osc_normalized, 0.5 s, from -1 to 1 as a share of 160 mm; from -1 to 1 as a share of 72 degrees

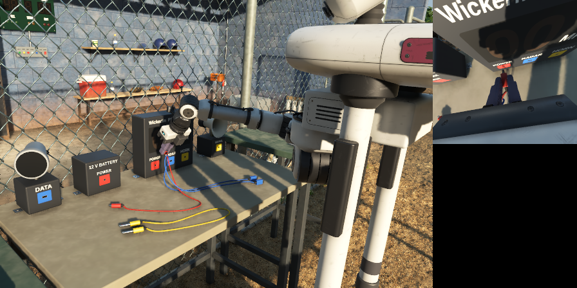R 860 -48 121, 57 0 -82, 0 -100 0, 13. Base. Camera -82 725 500, 64 -72 -28, -74 -67 4

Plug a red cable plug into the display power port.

[0.069, 0.010, -0.355, -0.004, 0.007, 0.000, 1.00, 0.000, 0.000, 0.000]
